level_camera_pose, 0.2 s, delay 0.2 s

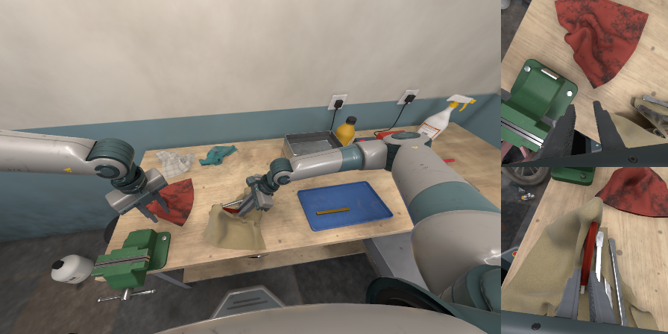R -38 627 318, -54 83 -11, -20 1 98, 14. L -298 516 252, 0 100 0, 67 1 75, 32. Base. Head -8 48. Camera 1577, 0 75 67, 100 0 0
R490657329446583489480501598014 L425629313500600500567501575032 B500500500 E500500

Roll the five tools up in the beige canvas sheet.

R491657329445582489480500598008 L426629313
